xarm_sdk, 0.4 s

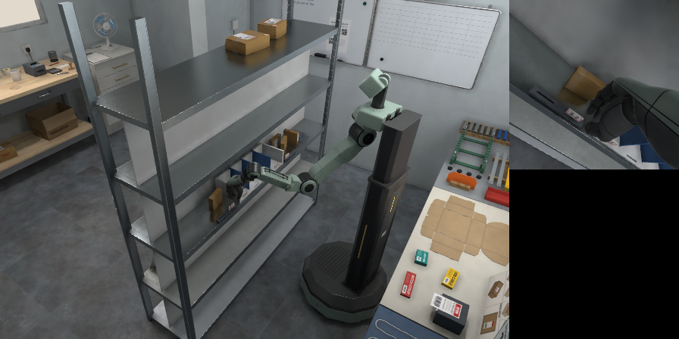R 483 569 90, 1 -8 -100, 98 19 -1, 17, tips 19 38 149, 31 74 150, 8 74 150, -14 48 80. Base. Camera -730 1636 1440, 57 -57 -58, -70 -71 1
arm.set_servo_cartesian([483.5, 568.9, 90.4, -179.6, 4.5, 101.2])
arm.set_gripper_position(123)
arm.move_thumb(19.4, 38.5, 148.7)
arm.move_index(30.7, 73.9, 150.2)
arm.move_middle(7.8, 74.5, 150.0)
arm.move_ring(-13.5, 48.4, 79.8)
base.move(0.0, 0.0, 0.0)

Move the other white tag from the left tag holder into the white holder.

arm.set_servo_cartesian([485.0, 572.2, 87.2, -179.8, 4.3, 101.2])
arm.set_gripper_position(125)
arm.move_thumb(19.5, 38.4, 148.7)
arm.move_index(30.7, 73.5, 149.4)
arm.move_middle(7.8, 73.8, 150.1)
arm.move_ring(-13.6, 48.2, 79.0)
